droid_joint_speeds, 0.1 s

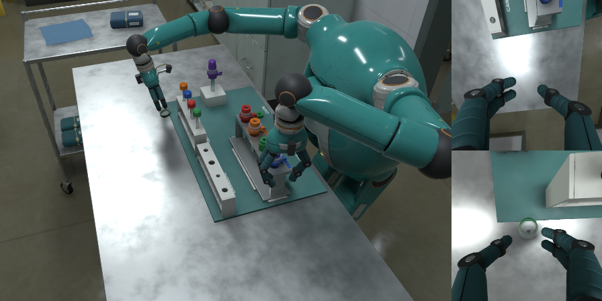R joints 89 53 -72 51 -85 97 106, 572 -332 62, -21 0 -98, -2 100 0, 47, tips 0 -33 146, 12 32 147, -12 32 147. L joints 95 92 -58 111 -70 102 -145, 401 337 251, 1 0 -100, -99 17 -1, 34, tips 0 26 145, 12 -25 147, -12 -25 146. Torso joints 464. Base. Camera 743 970 945, -23 -72 -65, -95 31 0

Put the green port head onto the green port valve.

[-0.06, -0.06, -0.02, -0.06, 0.01, 0.00, -0.02, 0.62, 0.000, 0.000, 0.000, 0.000, 0.000, 0.000, 0.000, 0.000, 0.000, 0.00, 0.00, 0.00, 0.00, 0.00, 0.00, 0.00, 0.73, 0.000, 0.000, 0.000, 0.000, 0.000, 0.000, 0.000, 0.000, 0.000, 0.000, 0.000, 0.000, 0.00]
